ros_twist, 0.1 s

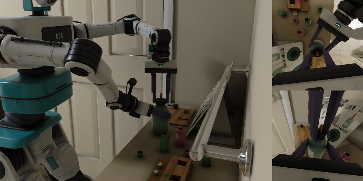R 501 171 93, 55 72 -42, 79 -61 0, 73. L 498 167 152, 0 0 -100, -100 -5 0, 43. Base. Camera 674 -901 503, -25 93 -28, 97 25 -1

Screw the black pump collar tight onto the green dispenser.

right_twist: {linear: {x: 0.000, y: 0.000, z: 0.000}, angular: {x: 0.00, y: 0.00, z: 0.00}}
right_gripper: {position: 0.063}
left_twist: {linear: {x: 0.006, y: -0.004, z: -0.003}, angular: {x: 0.00, y: 0.00, z: -1.91}}
left_gripper: {position: 0.033}
cmd_vel: {linear: {x: 0.000, y: 0.000}, angular: {z: 0.00}}
